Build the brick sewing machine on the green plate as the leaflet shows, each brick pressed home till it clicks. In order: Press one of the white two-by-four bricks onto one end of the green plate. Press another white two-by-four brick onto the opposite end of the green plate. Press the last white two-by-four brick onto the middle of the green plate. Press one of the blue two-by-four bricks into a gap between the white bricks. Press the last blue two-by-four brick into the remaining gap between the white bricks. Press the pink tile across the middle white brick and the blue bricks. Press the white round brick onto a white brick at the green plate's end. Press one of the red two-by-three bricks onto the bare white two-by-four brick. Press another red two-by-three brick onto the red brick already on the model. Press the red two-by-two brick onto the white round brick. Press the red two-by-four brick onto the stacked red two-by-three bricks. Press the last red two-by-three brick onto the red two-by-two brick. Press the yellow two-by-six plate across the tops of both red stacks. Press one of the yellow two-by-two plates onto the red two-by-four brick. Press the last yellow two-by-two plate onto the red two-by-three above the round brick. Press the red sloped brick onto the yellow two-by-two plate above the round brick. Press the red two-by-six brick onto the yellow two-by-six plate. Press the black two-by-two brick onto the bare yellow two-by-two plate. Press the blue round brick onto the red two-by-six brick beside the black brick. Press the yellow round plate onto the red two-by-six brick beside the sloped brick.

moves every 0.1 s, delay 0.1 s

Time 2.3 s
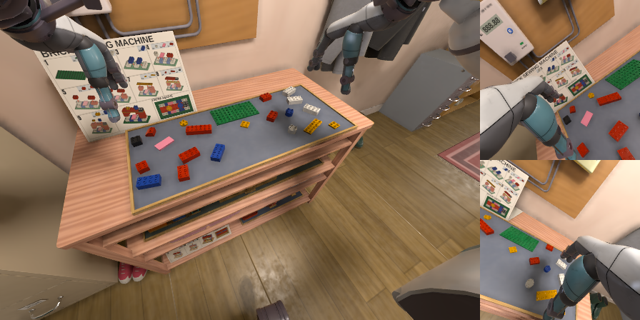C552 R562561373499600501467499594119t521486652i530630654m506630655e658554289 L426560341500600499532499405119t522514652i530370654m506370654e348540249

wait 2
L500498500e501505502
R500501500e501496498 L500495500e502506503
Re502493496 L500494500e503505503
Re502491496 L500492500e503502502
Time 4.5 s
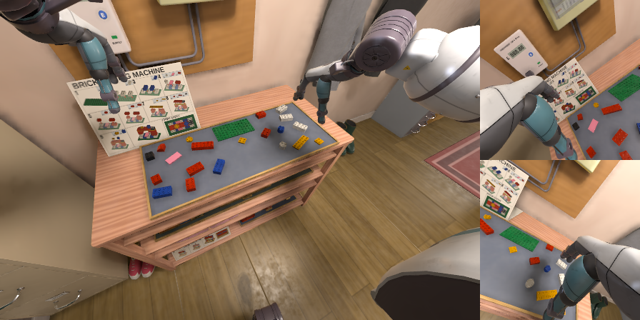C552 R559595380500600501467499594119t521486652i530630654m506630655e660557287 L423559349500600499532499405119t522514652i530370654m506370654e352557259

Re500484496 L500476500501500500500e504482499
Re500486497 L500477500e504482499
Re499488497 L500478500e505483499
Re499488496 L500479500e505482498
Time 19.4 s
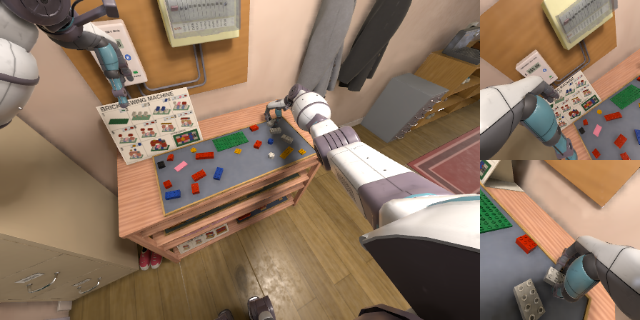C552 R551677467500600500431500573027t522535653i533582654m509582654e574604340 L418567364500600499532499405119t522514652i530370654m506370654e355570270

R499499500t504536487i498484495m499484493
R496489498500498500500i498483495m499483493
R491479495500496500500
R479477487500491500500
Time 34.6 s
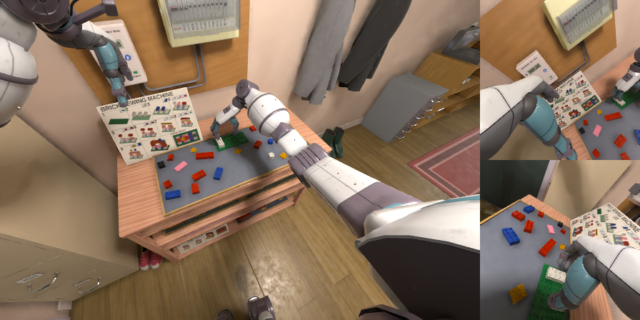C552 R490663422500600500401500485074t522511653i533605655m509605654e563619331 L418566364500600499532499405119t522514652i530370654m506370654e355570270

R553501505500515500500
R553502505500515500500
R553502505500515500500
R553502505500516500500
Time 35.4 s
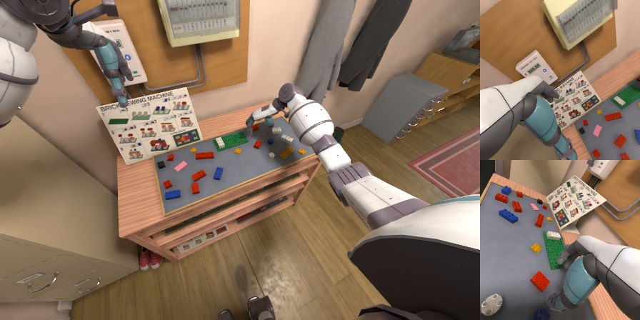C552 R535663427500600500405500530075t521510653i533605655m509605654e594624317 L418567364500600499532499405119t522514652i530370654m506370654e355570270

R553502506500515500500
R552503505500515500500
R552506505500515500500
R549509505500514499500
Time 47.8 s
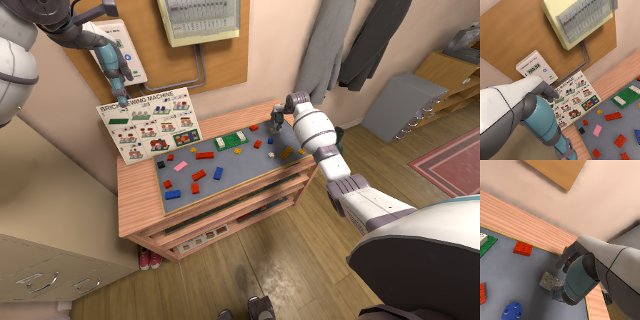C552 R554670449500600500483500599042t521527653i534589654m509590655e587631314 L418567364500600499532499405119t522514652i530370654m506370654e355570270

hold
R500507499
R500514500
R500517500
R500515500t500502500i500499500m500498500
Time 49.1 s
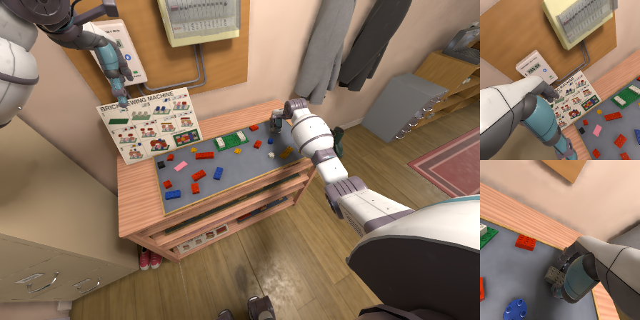C552 R554677449500600500483500599031t521533653i534585655m509584655e586632313 L418567364500600499532499405119t522514652i530370654m506370654e355570270

Rt503531490i498485496m499484494
Rt503533488i498483495m499483494
R499499499i498483495
R495490498500498500500t503533488i498483495m499483494
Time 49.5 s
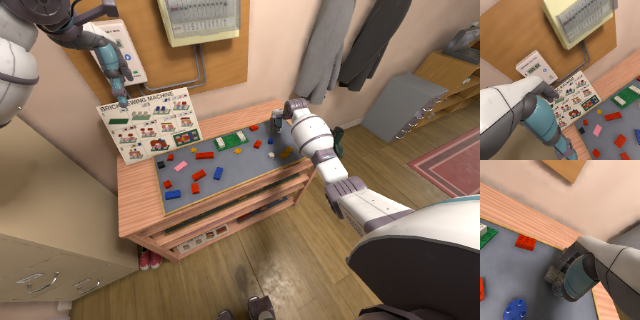C552 R554677449500600500483500599025t522537652i533583654m509582654e586632313 L418567364500600499532499405119t522514652i530370654m506370654e355570270

R490481497500495500500t503532488
R484481495500489500500
R478488493500483500500
R476494492499481500500
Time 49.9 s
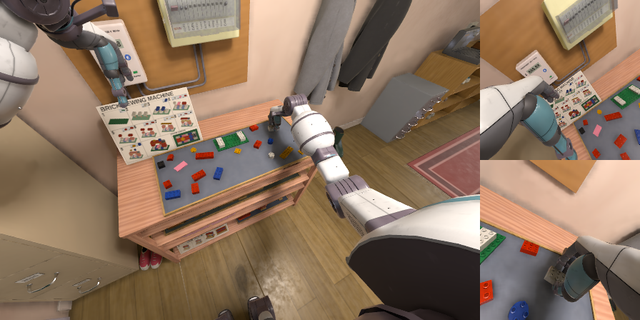C551 R548671447500600500472500596025t521537653i533583654m508582654e587631314 L418567364500600499532499405119t522514652i530370654m506370654e355570270

R476495493499481501500
R476496493499481501500
R476497493500480501500
R476498493500480500500
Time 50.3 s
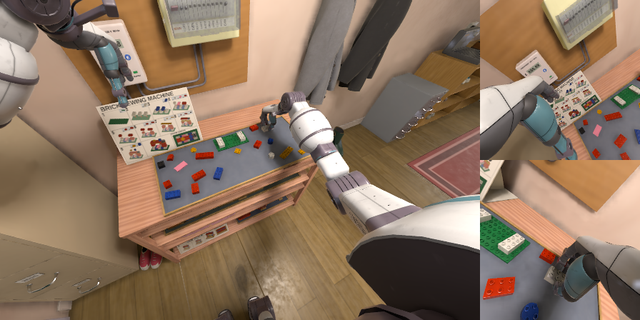C552 R536668443500600500443500582025t521537653i533583654m508582654e587628317 L418567364500600499532499405119t522514652i530370654m506370654e355570270

R475499492499481500500
R475498492499481500500
R475498493499481501500
R475498493499481501500
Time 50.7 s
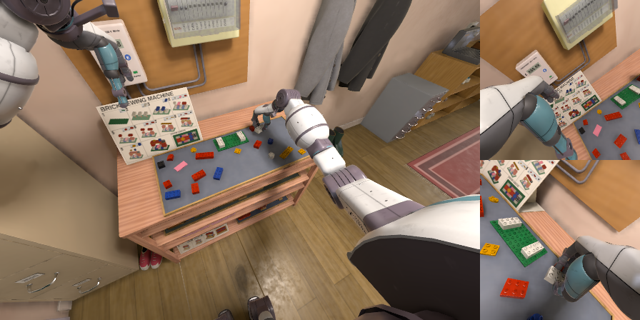C552 R526668440500600500422500563025t522537653i533583654m508582654e584626321 L418567364500600499532499405119t522514652i530370654m506370654e355570270

R475497493500481500500
R475498492500481500500
R476498492499481500500
R476498493499481500500
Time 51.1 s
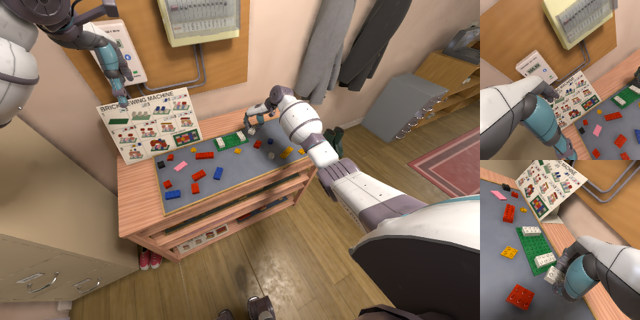C551 R515667437500600499407500538025t522537653i533583654m508582654e578622326 L418567364500600499532499405119t522514652i530370654m506370654e355570270

R475498493500481500500
R474498493499481500500
R475498492499481500500
R476498493500481500500
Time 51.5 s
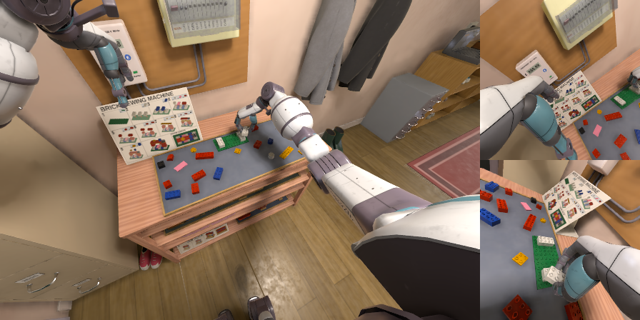C552 R504665434500600499401500510025t521537653i533583654m508582654e570618332 L418567364500600499532499405119t522514652i530370654m506370654e355570270

R475500492500481500500
R475500493499481500500
R475502493499481500500
R476505493500481499500
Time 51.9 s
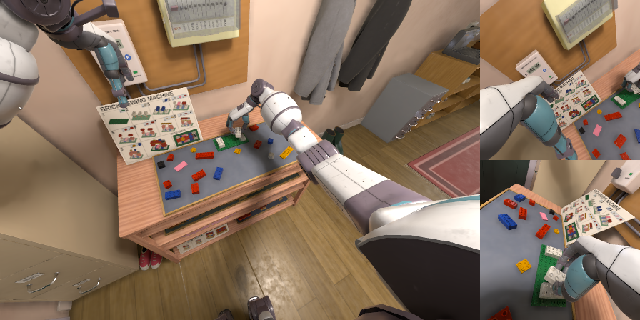C552 R495666431500600499401500485025t521537653i533583654m508582654e559612337 L418567364500600499532499405119t522514652i530370654m506370654e355570270

R477509493500482499500
R483514495500486500500
R490518497500490500500
R496513498
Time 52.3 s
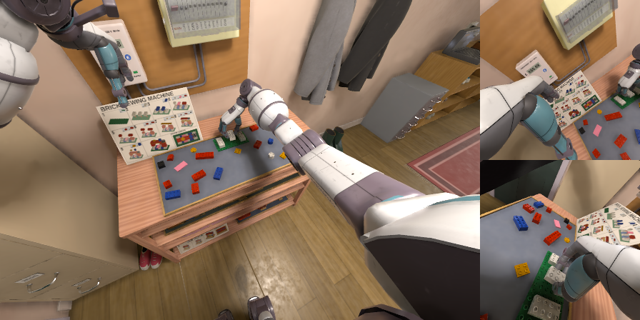C552 R486672428501600500408500461025t521537653i533583654m508582654e549607341 L418567364500600499532499405119t522514652i530370654m506370654e356570270

R499504500
R500500500500500500500
Rt502532488m500483493
hold
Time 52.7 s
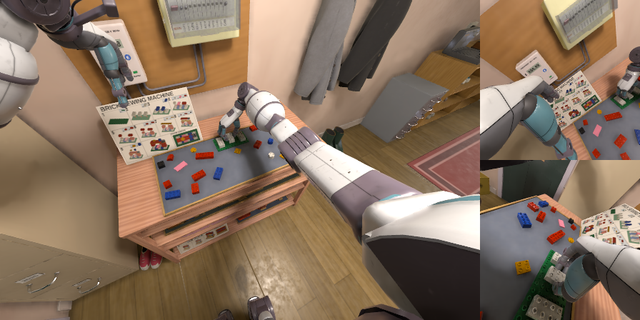C552 R486673428501600499409500459025t521537653i533583654m508582654e547606341 L418567364500600499532499405119t522514652i530370654m506370654e355570270

R501502500500498500500
R503504500500495500500
R502505500
R501504501
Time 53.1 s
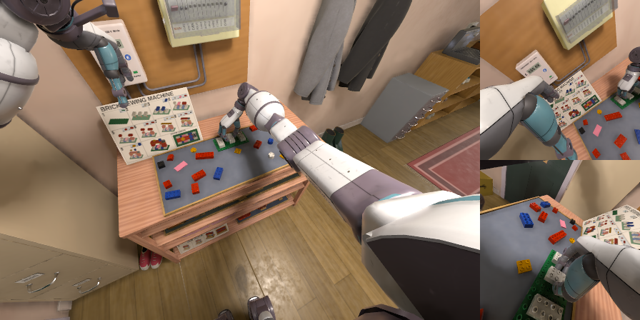C552 R487674428500600499410500456025t521537653i533583654m510582654e546605342 L418567364500600499532499405119t522514652i530370654m506370654e355570270

R501504500
R501502500
R500503500
R500504500
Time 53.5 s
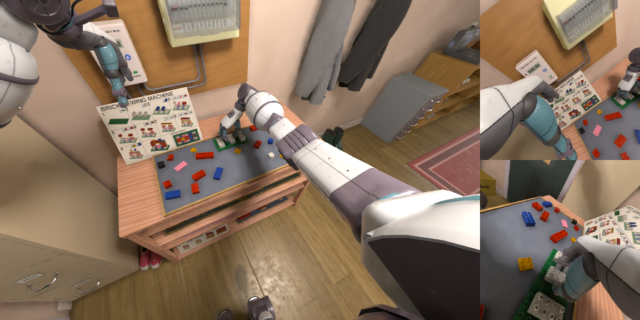C551 R487675428500600500410500456025t521537653i533583654m510582654e546605342 L418567364500600499532499405119t522514652i530370654m506370654e355570270

R500504500
R500506499
R501512500
R501517500
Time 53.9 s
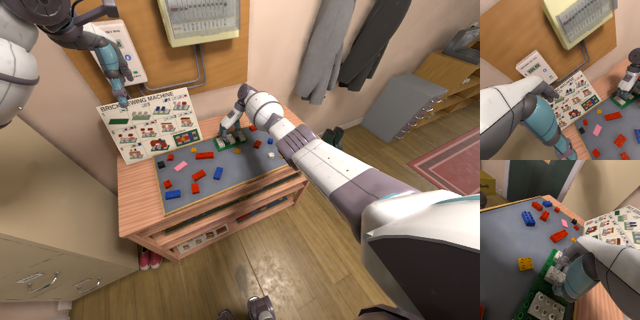C551 R486676429500600500410500456025t521537653i533583654m510582654e545604343 L418567365500600499532499405119t522514652i530370654m506370654e355570270

R501521500
R501524500t504533487m498484494
R501525500
hold
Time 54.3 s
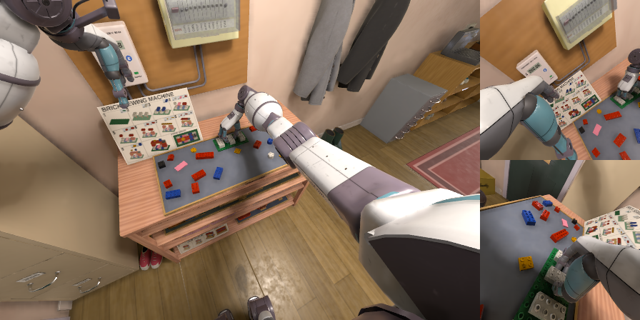C551 R486677430499600500410499456025t521536652i533582654m509581653e543603345 L418567365500600499532499405119t522514652i530370654m506370654e355570272

hold
hold
R501513501t503526492i499488497m500489496
R501504501t501509498i500496499m500496499
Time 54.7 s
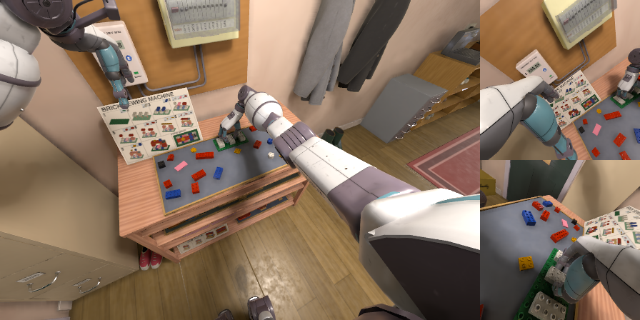C551 R486676429499600500410499455025t521536652i533582654m508581653e543603344 L418567365500600499532499405119t522514652i530370654m506370654e355570271

R501502501t500499500i500501500m500499500
R501502500m499500500
R501501500t500499500m500501500
R500498500
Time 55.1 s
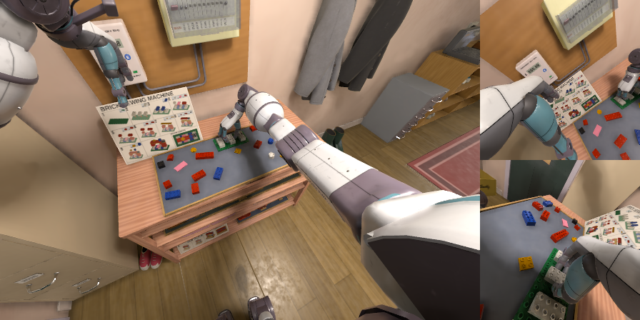C551 R487676428500600499411500455029t521533652i533584654m508583653e545605342 L418566364500600499532499405119t522514652i530370654m506370654e355570270

R499488499t500499500i500501500m500502500
R497478495t500493500i500506500m500506500
R487476482500501500500t500488500i500513500m500510500
R476482465499502500500t500487501i500514501m500512501
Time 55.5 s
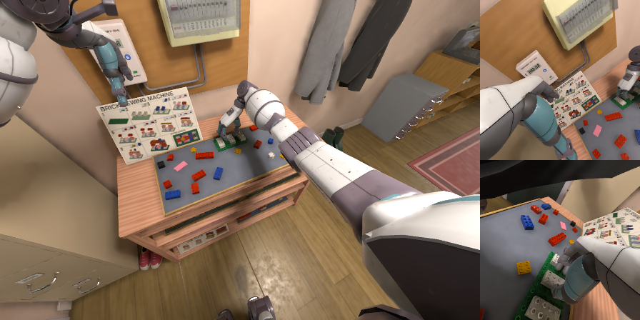C552 R484668425501600500410501456042t521527652i533590654m509589654e549608340 L418566364500600499532499405119t522514652i530370654m506370654e355569270

R470490456499503501500t500488501i500513501m500512501
R468495455499504501500t500489500i500511500m500512500
R467499454499504501500t500491500m500509500
R467501454499503501500
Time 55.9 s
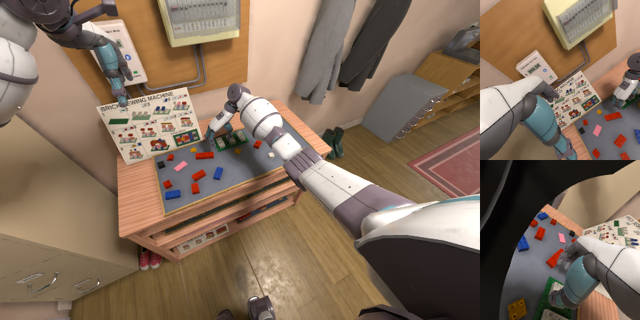C552 R469664404500600500408500461073t521512653i533606654m509604654e553623329 L418566364500600499532499405119t522514652i530370654m506370654e355570270

R468501455499503500500i501500500
R468500455499503500500
R468500454499503501500
R468500455499503501500
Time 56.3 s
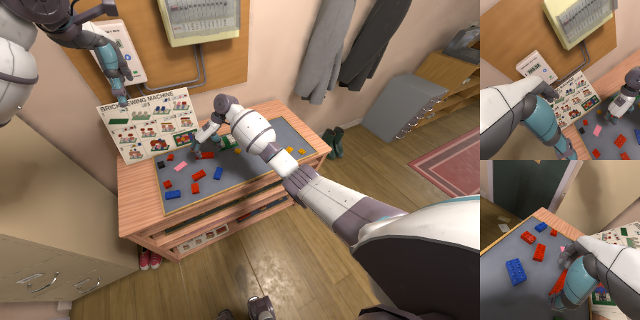C552 R457664387501600500406501465075t521510653i534605654m509605654e552632320 L418566364500600499532499405119t522514652i530370654m506370654e355570270

R468500455500503501500
R468500455500504501500
R469500455499504500500e493514482
R468499456499503500500e499506492
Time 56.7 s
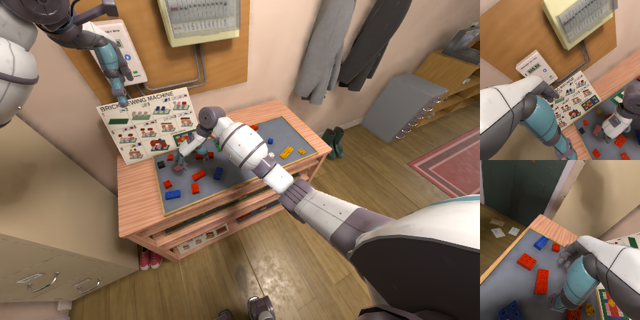C551 R442664366501600500404501471075t521510653i534605654m509605654e549639312 L418567364500600499532499405119t522514652i530370654m506370654e355570270

R468500456499503501500e498505493
R469501456499503501500e498504494
R469504455499503501500e497504495
R470507458500503500500e498502498
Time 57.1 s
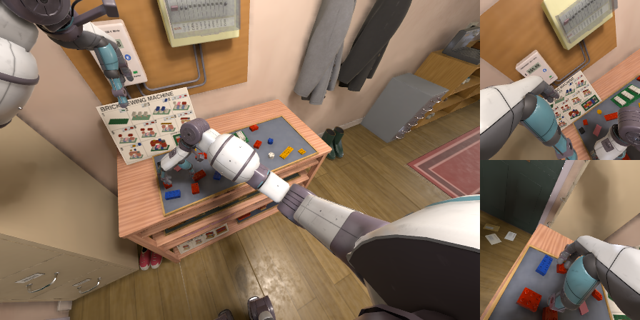C552 R430664350500600500403500475075t521510653i534605654m509605654e548641309 L418567364500600499532499405119t522514652i530370654m506370654e355570270

R478514468e501500500
R487516482500501501500e502501499
R495512494
R499506498499500501500
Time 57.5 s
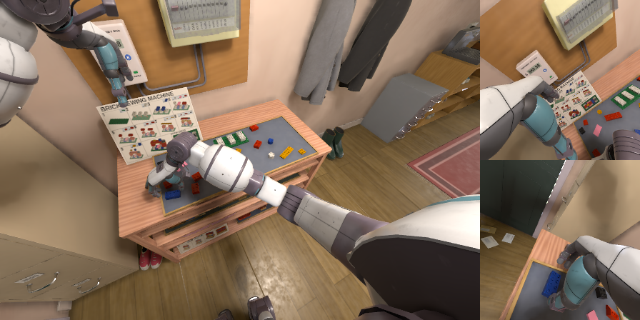C551 R423670340501600500403501478075t521510653i534605654m509605654e548641309 L418567364500600499532499405119t522514652i530370654m506370654e355570270

hold
hold
R500507502
R500513504
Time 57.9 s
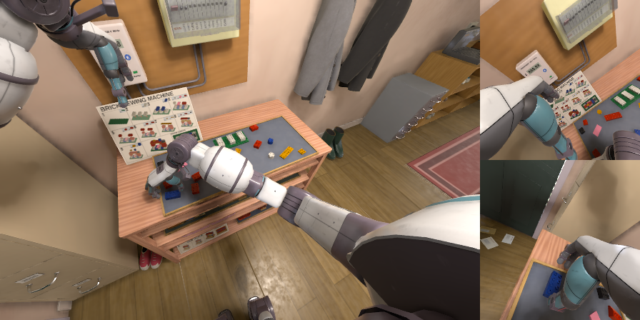C551 R423671341500600500403500477075t521510653i534605654m509605654e548641309 L418567364500600499532499405119t522514652i530370654m506370654e355570270

R500516503
R500514502t500503500i500498500m500498500
R500511500t500504500i499498500
R500507500t501512500i499494500m500495500
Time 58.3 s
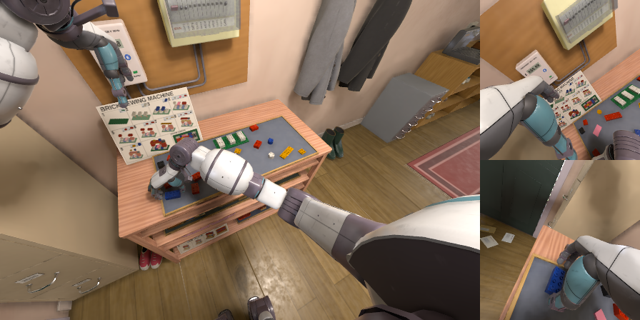C552 R423676341500600499403500477072t521512653i534604654m509604654e548642307 L418567364500600499532499405119t522514652i530370654m506370654e355570270

R500504500t500502500i500498500m500499500
Rt500498500i500501500
Ri500502500
Rt500503500i500496500m500496500
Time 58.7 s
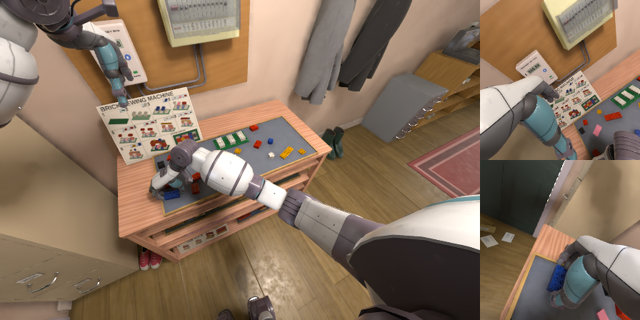C552 R423677341500600500403500477068t521514653i533603654m509603654e549643307 L418567364500600499532499405119t522514652i530370654m506370654e355570270

hold
Rt500505500i500495500m500495500
Rt500499500i500495500m500495500
Rt500505500i500497500m500498500
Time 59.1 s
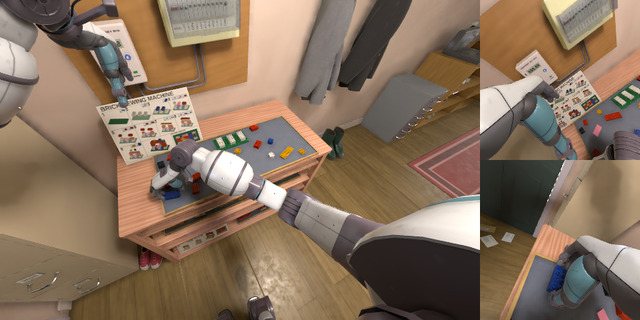C552 R423677341500600500403500477061t522516653i534598654m509598655e549643307 L418567364500600499532499405119t522514652i530370654m506370654e355570270

Rt501520497i499492499m500492498
Rt502535493i499487498m500487496
Rt503537491i499483497m500484495
R501494501500501500500t503538491i499481497m500482495
